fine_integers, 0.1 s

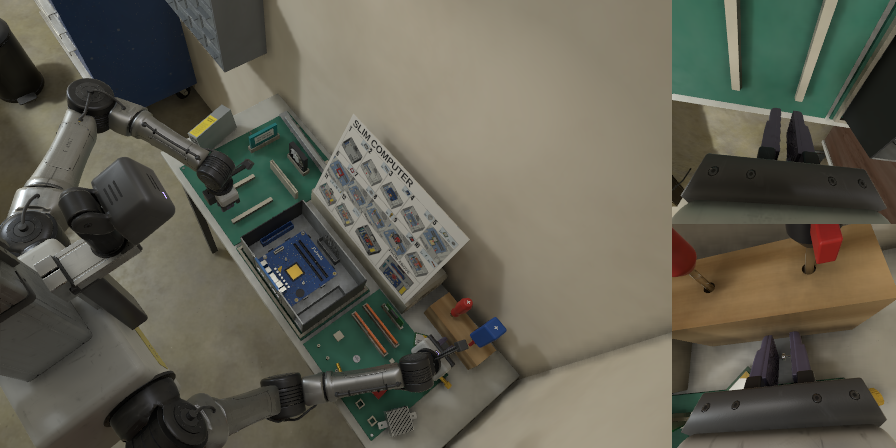R 647 -462 16, 78 -6 -62, -8 -100 0, 16. L 440 230 84, 0 0 -100, -7 -100 0, 12. Base. Camera 192 -389 1254, 34 28 -90, 75 -66 8
64681,-46232,1642,28001,-1184,13476,1596,43994,22960,8371,-31359,1049,24,1183,0,0,0

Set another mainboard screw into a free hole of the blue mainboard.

64677,-46234,1648,28001,-1183,13475,1296,43993,22963,8370,-31360,1048,25,1183,1,2,-4
